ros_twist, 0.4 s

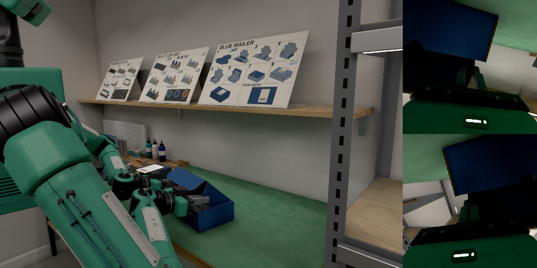R 521 -105 103, 98 -3 -18, 4 100 4, 2. L 520 81 104, 98 3 -18, -4 100 -4, 18. Base. Camera 73 -781 473, 54 82 -19, 83 -55 -3

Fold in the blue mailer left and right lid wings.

right_twist: {linear: {x: 0.000, y: 0.000, z: 0.000}, angular: {x: 0.00, y: 0.00, z: 0.00}}
right_gripper: {position: 0.000}
left_twist: {linear: {x: -0.085, y: 0.019, z: 0.025}, angular: {x: -0.05, y: 0.13, z: -0.05}}
left_gripper: {position: 0.018}
cmd_vel: {linear: {x: 0.000, y: 0.000}, angular: {z: 0.000}}
